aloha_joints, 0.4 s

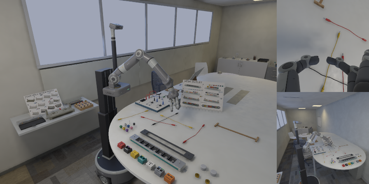R joints -24 44 -25 91 5 22 77, 797 20 105, 50 -16 -85, 9 -97 23, 20, tips 0 -23 158, 30 125 157, 0 20 160, -30 124 157. Torso joints 973. Base. Camera 1250 -1362 798, -51 79 -35, 84 54 -2
[-0.421, 0.764, -0.444, 1.592, 0.084, 0.383, 1.337, 0.13, 0.000, -0.023, 0.158, 0.030, 0.125, 0.157, 0.000, 0.020, 0.160, -0.030, 0.124, 0.157, 0.973, 0.000, 0.000, 0.000]

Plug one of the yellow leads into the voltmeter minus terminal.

[-0.276, 0.845, -0.386, 1.526, 0.228, 0.104, 1.429, 0.13, 0.000, -0.023, 0.158, 0.030, 0.125, 0.157, 0.000, 0.021, 0.160, -0.030, 0.125, 0.157, 0.973, 0.000, 0.000, 0.000]
